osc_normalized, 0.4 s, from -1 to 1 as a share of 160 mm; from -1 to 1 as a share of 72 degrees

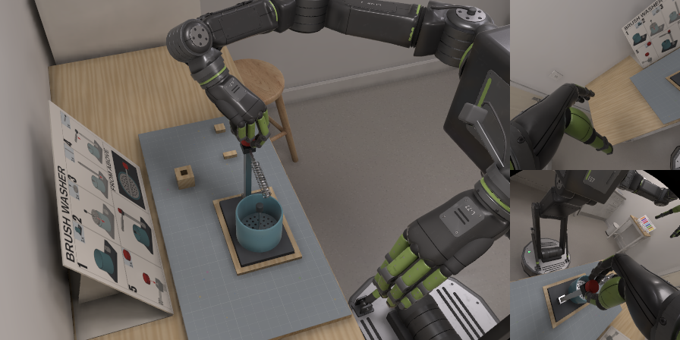R 489 -246 260, -3 3 -100, -59 81 4, 22, tips 15 27 125, 24 64 126, 6 65 125, -10 40 66, -21 39 59. L 422 198 400, 0 0 -100, -100 0 0, 96, tips 15 12 123, 21 -106 124, 4 -106 125, -13 -107 122, -28 -104 102. Camera 768 461 1010, -26 -61 -75, -93 38 0

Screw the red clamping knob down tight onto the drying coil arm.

[0.001, -0.003, -0.001, 0.000, 0.001, 0.012, 0.89, 0.009, 0.094, -0.037, -0.007, -0.025, -0.016, 0.000, -0.032, -0.020, 0.000, 0.000, -0.013, 0.005, 0.000, -0.017, -0.002, -0.002, 0.001, 0.000, 0.000, 0.000, -1.00, 0.000, 0.000, 0.000, 0.000, 0.000, 0.000, 0.000, 0.000, 0.000, 0.000, 0.000, 0.000, 0.000, 0.000, 0.000]
